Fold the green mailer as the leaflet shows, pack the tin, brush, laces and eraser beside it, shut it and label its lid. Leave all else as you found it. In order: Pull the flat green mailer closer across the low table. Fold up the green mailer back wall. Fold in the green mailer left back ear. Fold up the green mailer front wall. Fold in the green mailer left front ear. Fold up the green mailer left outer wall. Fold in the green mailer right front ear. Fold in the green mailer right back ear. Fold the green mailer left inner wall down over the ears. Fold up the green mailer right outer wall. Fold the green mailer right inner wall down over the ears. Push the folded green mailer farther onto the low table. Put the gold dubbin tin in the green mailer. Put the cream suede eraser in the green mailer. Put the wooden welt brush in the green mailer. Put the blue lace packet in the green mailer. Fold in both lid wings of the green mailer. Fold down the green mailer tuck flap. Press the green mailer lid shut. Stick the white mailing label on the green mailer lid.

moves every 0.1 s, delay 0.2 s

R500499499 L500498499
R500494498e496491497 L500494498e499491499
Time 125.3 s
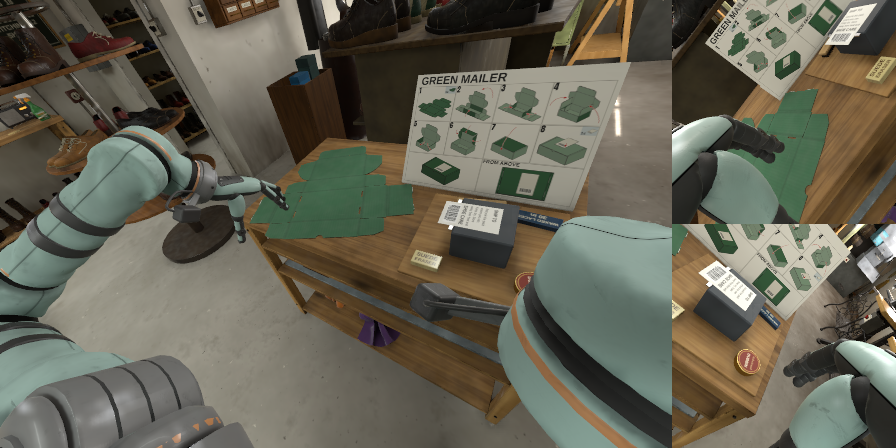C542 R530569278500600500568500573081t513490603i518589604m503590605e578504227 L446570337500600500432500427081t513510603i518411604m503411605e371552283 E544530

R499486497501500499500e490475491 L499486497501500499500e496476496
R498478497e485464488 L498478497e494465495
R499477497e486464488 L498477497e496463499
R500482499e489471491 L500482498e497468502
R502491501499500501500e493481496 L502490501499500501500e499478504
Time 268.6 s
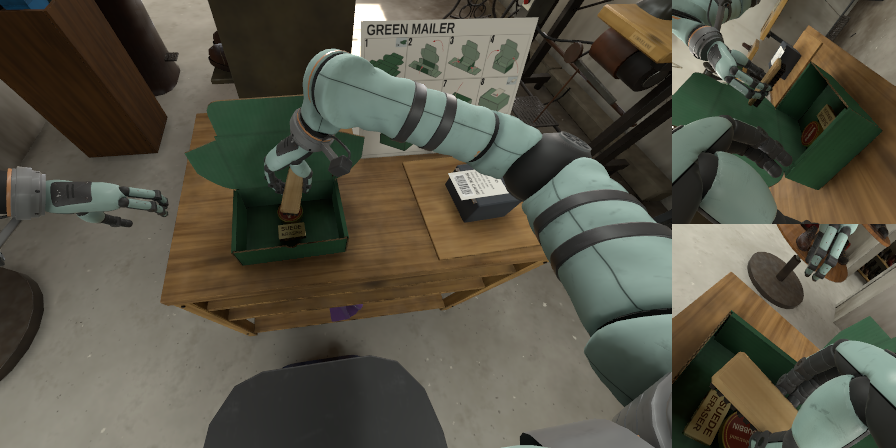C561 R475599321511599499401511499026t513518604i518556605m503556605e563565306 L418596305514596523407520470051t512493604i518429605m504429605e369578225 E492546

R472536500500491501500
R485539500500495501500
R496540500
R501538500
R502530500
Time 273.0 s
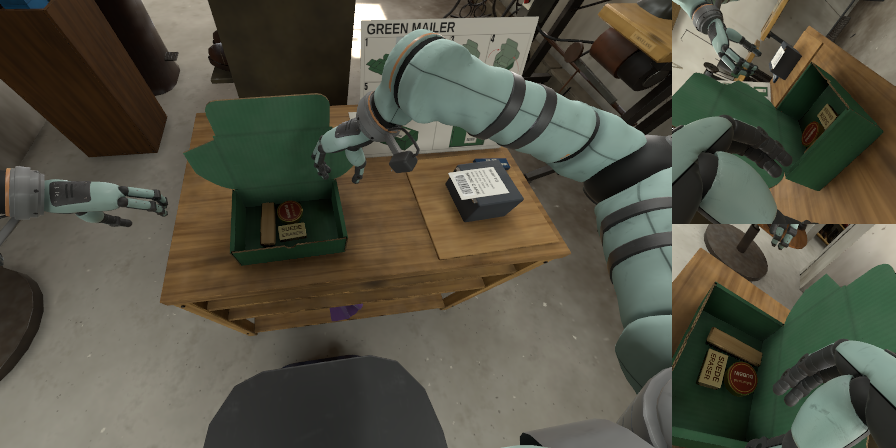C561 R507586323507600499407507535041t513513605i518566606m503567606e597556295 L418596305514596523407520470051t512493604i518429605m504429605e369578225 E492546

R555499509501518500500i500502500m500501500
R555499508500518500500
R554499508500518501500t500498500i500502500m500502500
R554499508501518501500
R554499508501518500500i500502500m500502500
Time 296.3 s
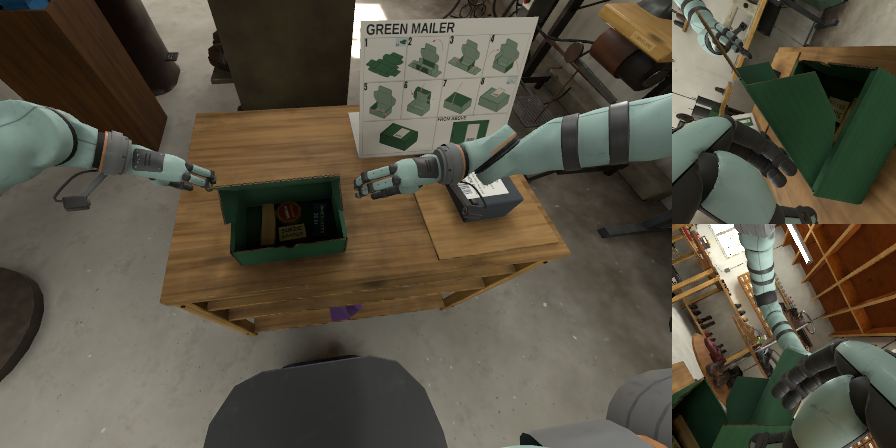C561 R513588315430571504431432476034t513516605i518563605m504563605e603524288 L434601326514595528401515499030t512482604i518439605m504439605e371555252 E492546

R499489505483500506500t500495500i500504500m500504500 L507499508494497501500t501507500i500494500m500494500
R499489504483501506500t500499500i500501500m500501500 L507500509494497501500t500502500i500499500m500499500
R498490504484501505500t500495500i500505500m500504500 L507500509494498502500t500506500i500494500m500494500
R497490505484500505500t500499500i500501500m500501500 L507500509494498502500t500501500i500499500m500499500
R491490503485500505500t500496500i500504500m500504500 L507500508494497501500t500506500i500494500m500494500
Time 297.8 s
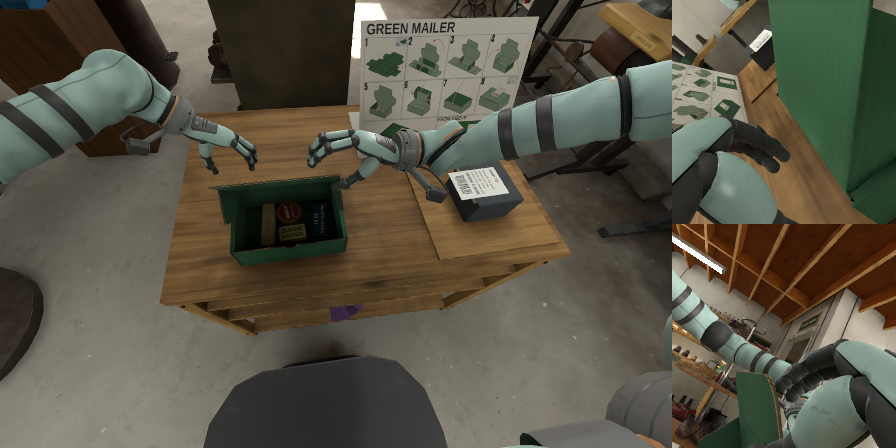C561 R495579316420553473442420514049t512509605i518570605m504570605e591528298 L449605341505600492402503481063t512499605i518423605m503423605e392555277 E492546

L540512504499500500500i500496500e528507517
R500499499 L541513502e528507514
L540514501m500499500e528509512
L531514498
L521515495
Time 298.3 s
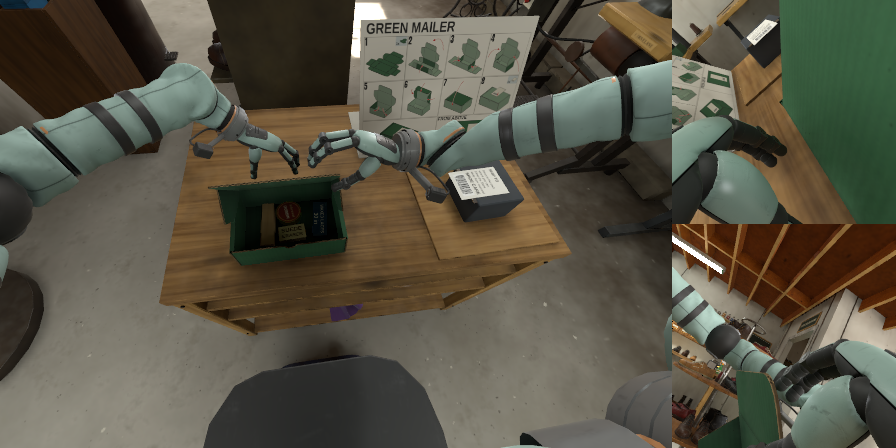C561 R495579316419553473442420514049t512509605i518570605m504570605e591528298 L470613344504599489402502480078t512506605i518416605m503416605e406559286 E492546

L511509496
hold
L500499498
hold
hold
hold
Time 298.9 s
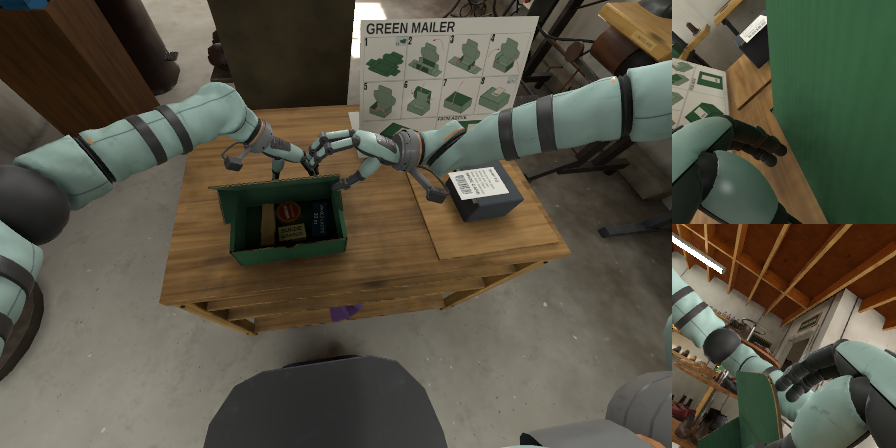C561 R495579316419553473442420514049t512509605i518570605m504570605e591528298 L476618343504599490402502480078t512506605i518416605m503415605e410562286 E492546

hold
R498498498 L498498499
hold
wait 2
R501499498507500502500t500503500i500499500m500499500 L500499496
R502500496515500504500t501507500i500496500m500498500 L501499494
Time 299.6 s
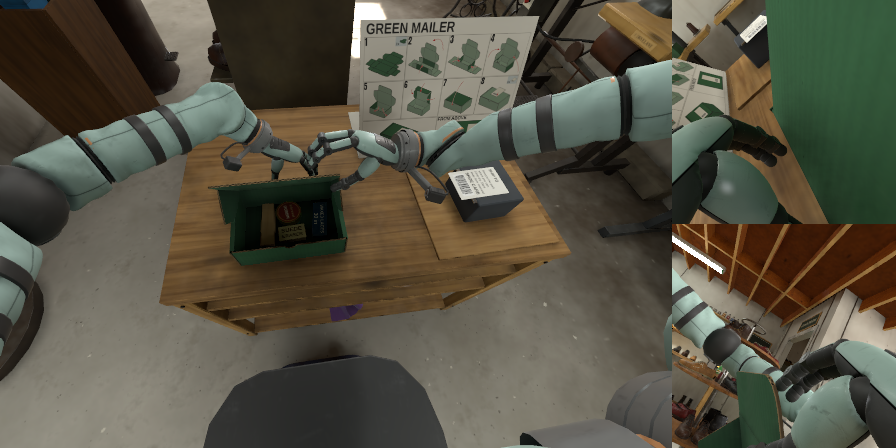C561 R495579316420553473442420514049t512509605i518570605m504570605e591528298 L476618343504599490402502480078t512506605i518416605m503415605e409562286 E492546

R502500495518500504500t500501500i500499500m500499500 L500498495
R501499495518500504500t500506500i500496500m500497500
R501500495518499505500t500501500i500498500
R502500495518500505500t500502500m500499500
R502500495518500504500t500508498i500494499m500497499
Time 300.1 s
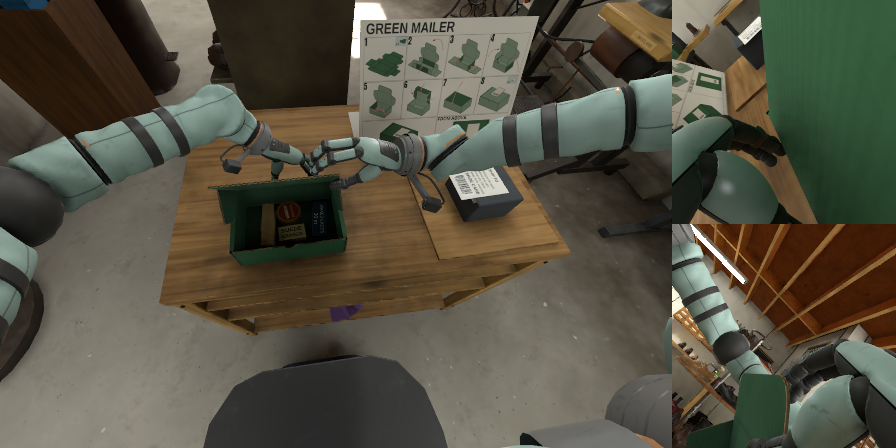C561 R495580314415552489449415488040t513515605i518567605m504567606e594532297 L476618341504599490402502480078t512506605i518416605m503415605e408562286 E492546

R502501494518500504500t501512498i500491499m500495499e502504499
R501503493518500504500t501517496i500488498m500493498
R501504493518499503500t501515496i500488498m500494499
R501505493518499503500t500514496i500488497m500495499
R501505493518500503500t498508498i500490498m500497500
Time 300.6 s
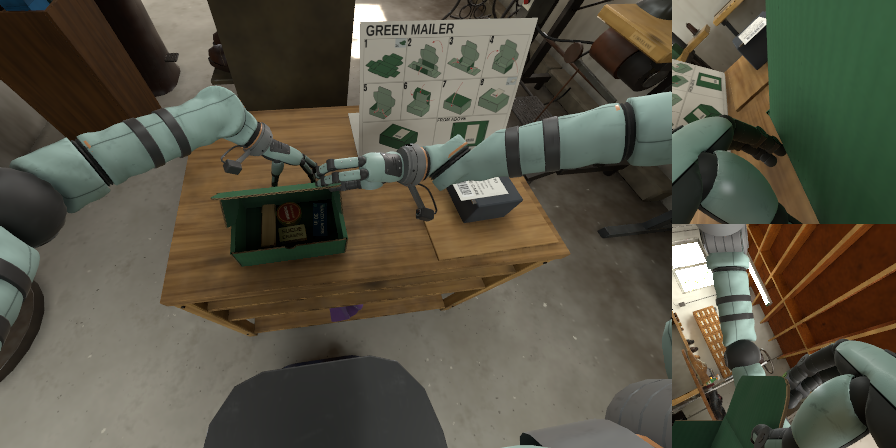C561 R496582312412546506455420459023t516525603i517561605m504560604e597536295 L476618342504599490402502480078t512506605i518416605m503415605e408562286 E492546

R501505493519500502500t497503500i501493499m500499501
R501504493519499502500t496501500i501494500m500501501
R501505492519499503500t495500500i501495500
R500505492519499503500t494496501i501498500m500502501 Li500499500
R500505493519500502500t493494501i501500500e501505500
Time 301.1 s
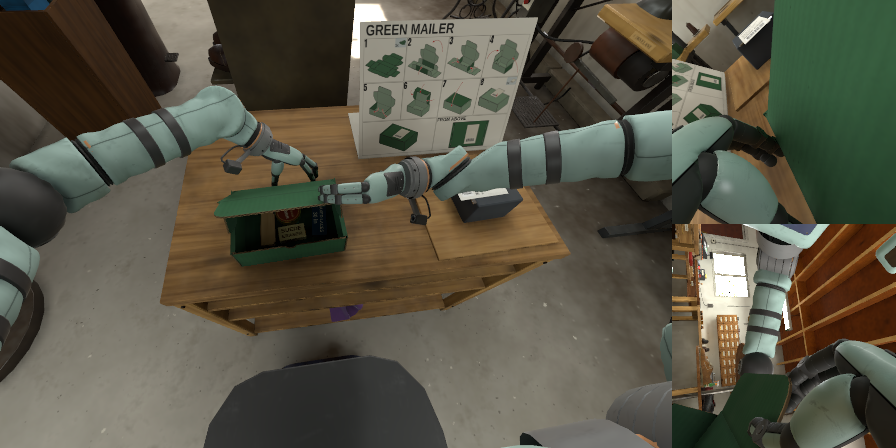C561 R497585309409536521460436434023t519524603i516560605m504559604e600541294 L476618342504599490402502480077t512506605i517416605m503415605e408562286 E492546

R500505494519500502500e501504500
R500505494519500502500t491496501i501500500e501506499 Li501499500
R501505495519500502500t491498500i502501500
R501506495519501502500t492498500i501499500m500499500
R500507496519502501500t491499500i502498500
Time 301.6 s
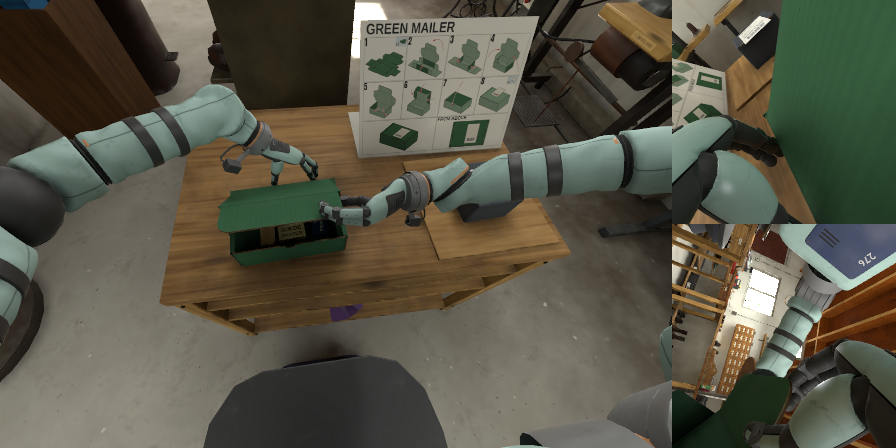C561 R497588307408522531462460416027t520520604i516560605m504560605e602544292 L476618342504599490402502480078t512506605i517415605m503415605e408562286 E492546

R499507497519502501500t493503500 L500499499i501500500
R499507498519502501500t494509498i502495499m500497499
R500507498519503501500t495515496i501491498m500495498
R500507499519503502500t495515496i501490498 Li501500500
R499507500519503502500i501489498m500497499
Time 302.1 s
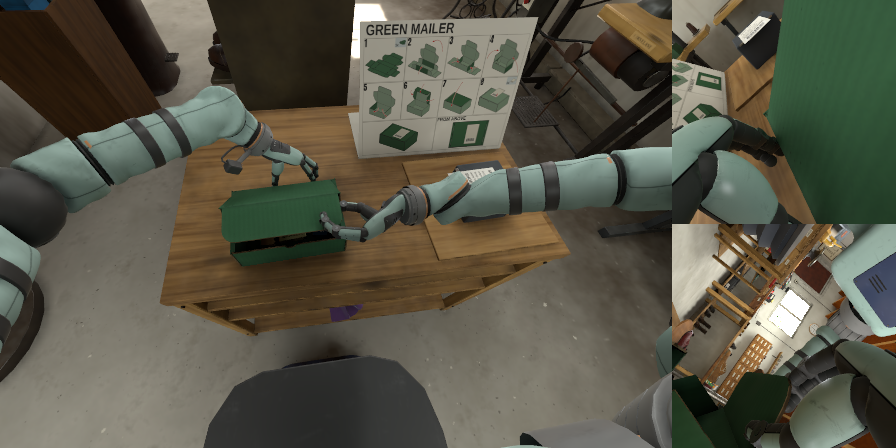C561 R497592306409506540460489409022t520524604i516560605m504557604e604550290 L476618342504599490402502480078t512506605i518415605m503415605e409562286 E492546

R499507501519503502500t495512497i501488498m500498500e500510499
R499507501519503502500t494511496m500498500 Li499500500
R499507501517504502500t494510497
R499503500511503501500t494506498i501490498 Lt501501500
Rt494502500i502492499m500501501 Lt502501500
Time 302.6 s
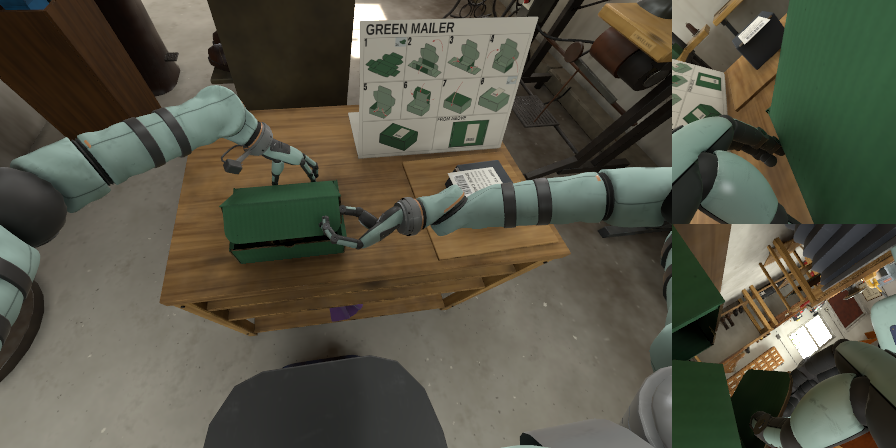C561 R497596307411487543455517412015t520529603i516560605m504553603e605556288 L476618342504599490402502480078t512505605i518415605m503415605e409562286 E492546

Rt494500500i502493499m500502501
Rt494499500i502494499m500502501
Rt493498500i501495499 Lt502501499
R500499499500501499500t494499500i501496499m500502500
R500499499493501498500t494499500 L501498498500501500500
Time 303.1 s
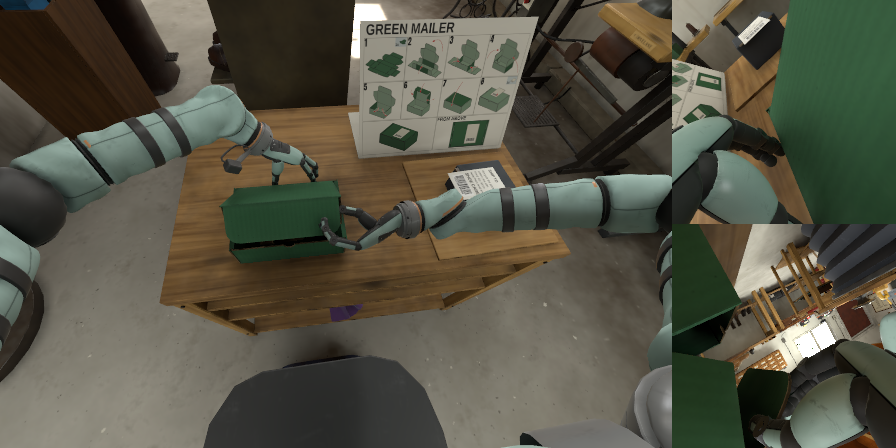C561 R497596307411485543454520413019t519526604i516559605m504554605e606557288 L476618342504599490402502480077t512505605i517415605m503415605e409562286 E492546

R500499499486502497500t493498500i502498500 L502498498500503500500t503502500
R499499499483502497500t494502500 L502498499t503502500
R499499499482502497500t496509498i501494499m500497500 L501498499i501500500
R499499499482502497500t498516495i500490497m500495499
R499499499482501497500t499518494i500488497m500494499 Lt502500500
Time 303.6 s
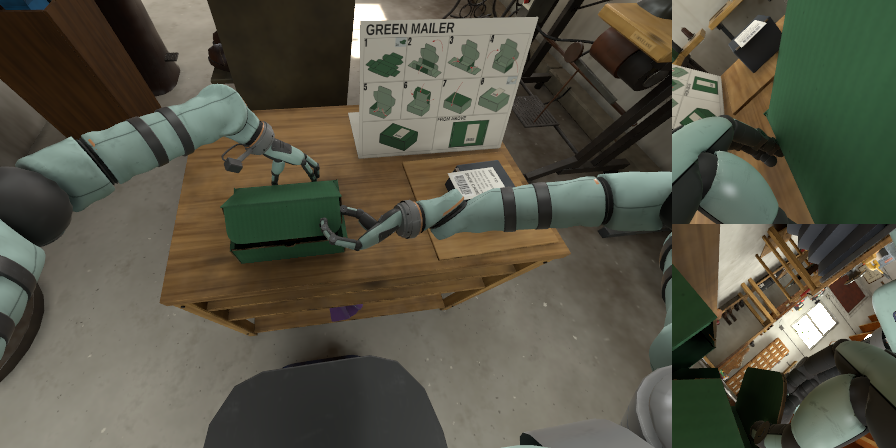C561 R497597307412500547453499412019t516525604i517558605m504555604e605555288 L477618342504599490402502483079t513507604i517416606m503415605e410562287 E492546

R499499499483501497500i500487496e495492506
R499499500483502497500i500486496m500497499
R499499500482503496500t499509497 Lt502500501
R499499499483504496500t499507498i501488497
R499499499483505495500t499504499i501490498
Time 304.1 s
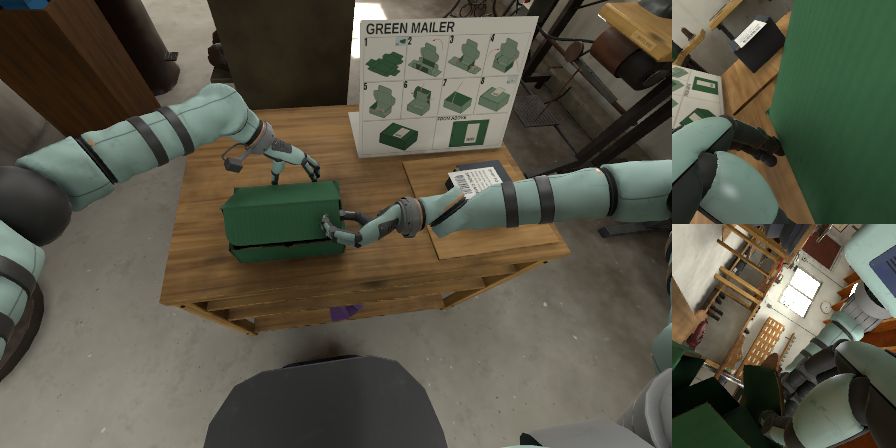C561 R497597307414521546450472418007t515534602i516557605m504549603e604551290 L477618342504599490402502483079t513507604i518415605m503415605e410562287 E492546

R499499499483505494500t499503499i500493498m500501500 Lt502499500
R499498499484505494500t500501499i499498499
R499498500484506494500t500501500i499500500m500499500 Lt502499500
R499499500486507493500t500501499i500501500m500499500 Lt501497501i500502501m500501500
R500499500488508492500t500501499i500502500m500499500 Lt501493502i500506501m500503500
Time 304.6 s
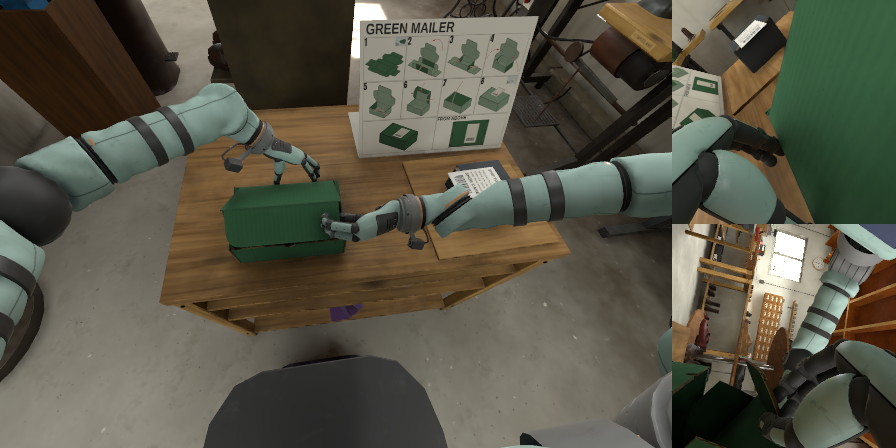C561 R497598306421544543439453436009t515532603i517557605m504551603e605548290 L477618342504599490402502483078t512506604i518415605m503415605e410562287 E492546

R500498500492510489500t500500499i500502500m500500501e506498495 Lt501490502i500507501m500504500
R499499499497512487500t500500499i500503500m500501500 Lt501492502
R496500497500509489500t500498499i500505500m500502500 Lt501497500i501502500m500501500
R501499497501505492500e512560472 Lt502501500i501499500m500499500
R504498500501505494500t499501499i500503500 Lt502503499i501498500m500498500
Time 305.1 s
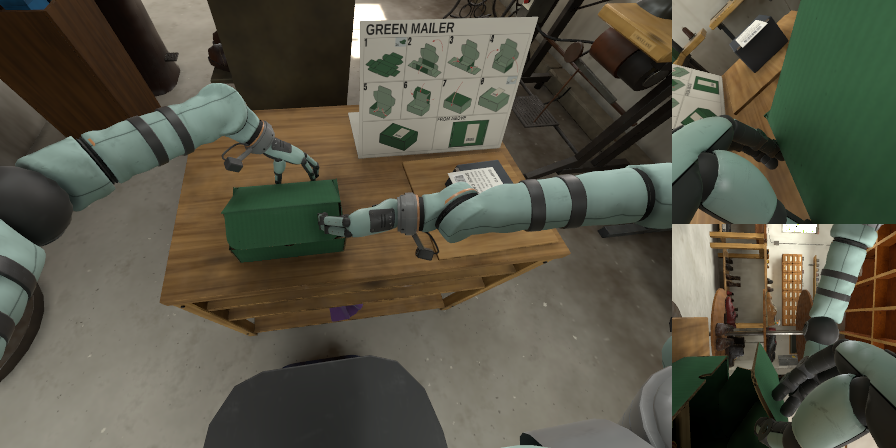C561 R497598306439562548422459454018t516527603i517561605m503554602e610557283 L477618342504599490402502482066t511499606i516421606m503419605e410562287 E492546

R503498501503506495500t498494501i500505501m500506502 Lt501503499i501498500
R502499501506507495500t497490502i501505501m501508502 Lt501504499i501498500m500498500
R502500501507506496500t497486502i501507500m501511502
R502501500507504497500t499491501i501505500m500508501 Lt501503500i501498500
R502503501506502498500t500493501i501505500 Lt501503500
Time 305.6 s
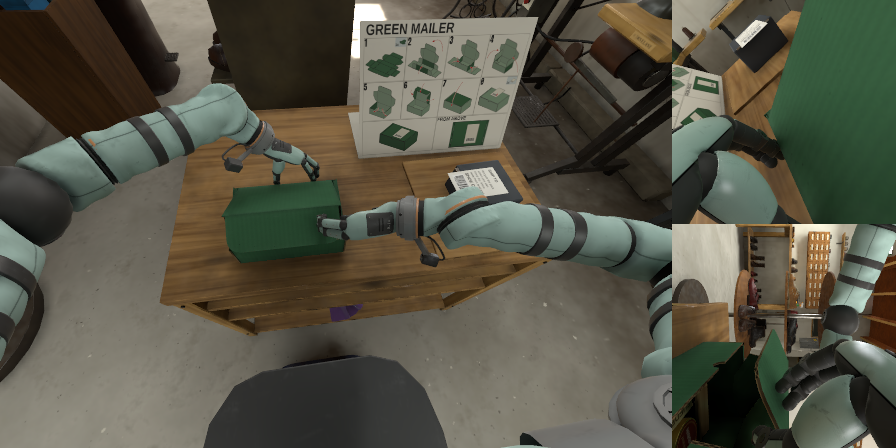C561 R500598306450564558414469459037t513518604i517571605m504564605e612575274 L477618342504599490402502482072t512502605i517418606m503417605e410562287 E492546

R502507502504500500500t500495500i501504500m499502500 Li501498499
R502510502503499502500t500494500i501505500m500504500 Lt501499500i501500500
R502509504503499502500 Lt501494501i501504500m500502500
R502507505502499501500t500494500i500505500m500505500 Lt501490501i501505500m500503500
R502505506502500500500m500504500 L499499498500501500500t501492501
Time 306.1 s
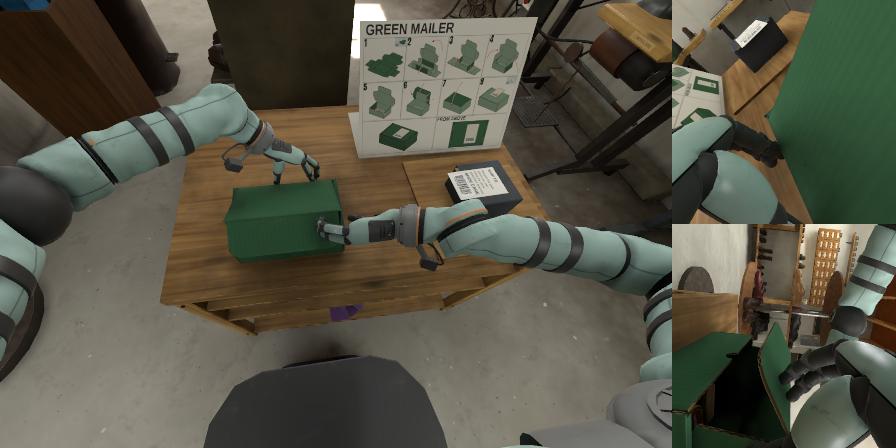C561 R501602307449560562414471457056t513508605i518580605m504573605e613576271 L477618342504599490402502482072t511502605i516419607m503417605e410562287 E492546

R502504507503500500500t500494500i500504500m500505500 Lt501498500i501500499m500501500
R502503507m500503500 Lt501503500i502497499m500499500
R501502506503501499500t500494500i499502500m500504500 Lt501505500i502496499m500498500
R501501507503501499500 Lt501505500
R501501506502501499500i499498501m500500501 Lt501504499i502495499m500498500
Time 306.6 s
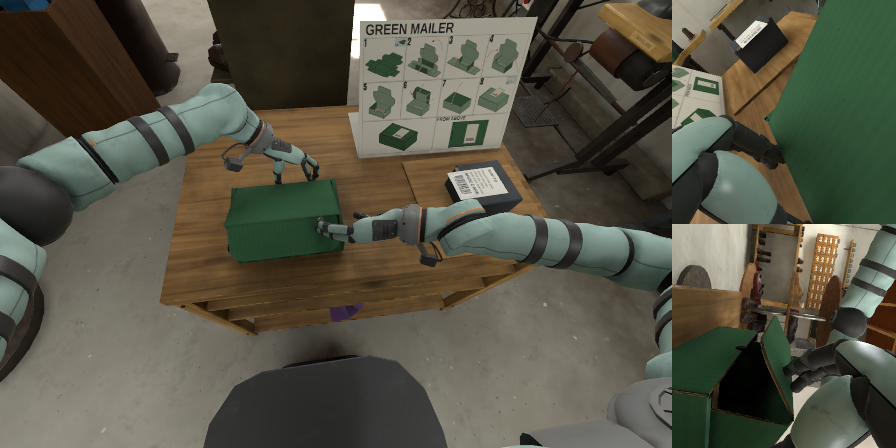C561 R502604310447557564415472455073t512501605i519589604m504583605e613573272 L477618342504599490402502482066t511499606i516422607m503418605e410562287 E492546

Ri499495502m500497501 Lt501501500i502497499m500499500
Ri499493502m500495501 Lt501496500i502500499m500502500
R499501503i499492503m500494501 Li502501500m500502500
Ri499491503m500493501
Ri498490503m499492501 Lt501500500i502499499
Ri498489503m499491501 Lt501503500i502497499m500499500
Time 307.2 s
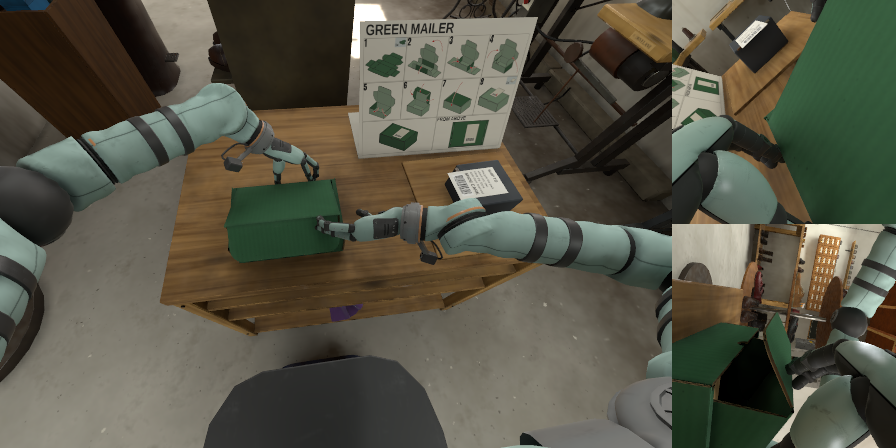C561 R503604311447556564415472455077t512498605i518590604m504585605e613572273 L477618342504599490402502482065t511498606i515422607m503418605e410562287 E492546

Ri499489502 Lt501504500i502496499
Rm500495500 Lt501504500m500498500
R500500502i500490502 Lt501503499i503495499
R499492503496500499500i500490502m501497500 Lt501500500i503497499
R497482503489500498500 Lt501495501i502500500m500502500
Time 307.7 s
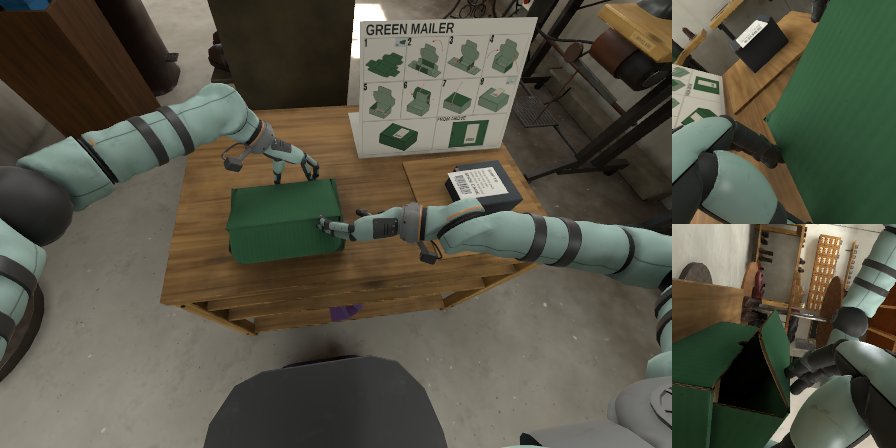C561 R503604311447556564415472455073t513498605i517587605m503579605e614573273 L477618342504599490402502482070t512502606i515421607m503417605e410562287 E492546

R496475501484499497500m501501500e496463522
R497472498483498497500m500503500e495455521 Lt500505499i502491498m500498500
R498472493483499497500i500503500e496459515 Li502490497
R499473489482500497500i500506499 Li502489496
R499476487482500497500m500501500 Li502492497
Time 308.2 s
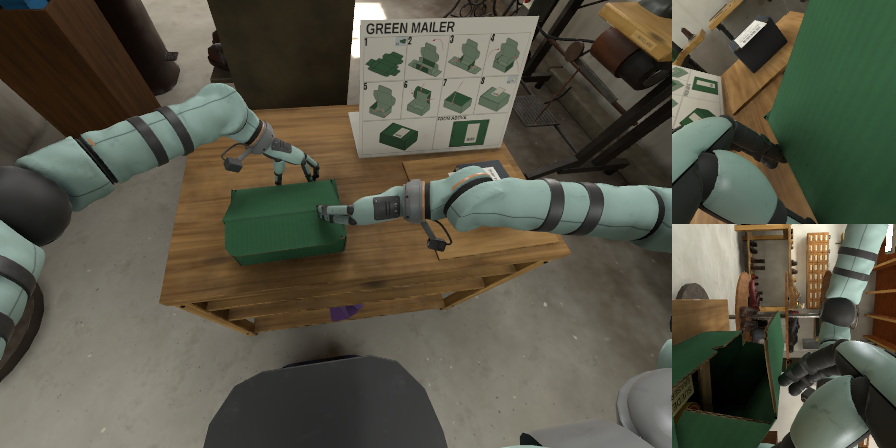C561 R502594310449571548415465460068t513498605i517577606m504579605e612553281 L477618342504599490401502483071t512501606i517419607m503417605e410562286 E492546

R499478488484500498500i500501499 Li501493497
R499485491489500499500i500498500 Li501494497
Li501495497
Li500496497
R499499499 Li500495496
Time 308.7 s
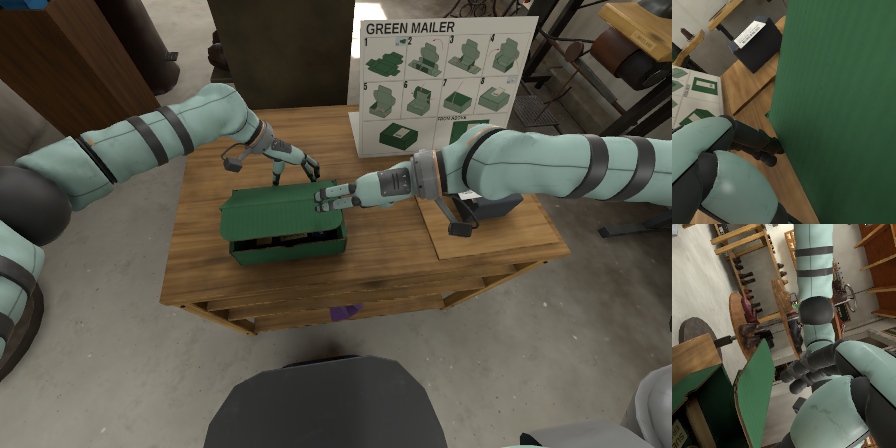C561 R502584305452584527413459471070t513498605i517581606m504580605e612546282 L477618342504599490401502483079t512506605i518413605m503415605e410562287 E492546

Li500494496
R500505493503500500500 Li500503500
R501514486505500500500 Li499506503
R501519484507500501500
R501521484508500501500
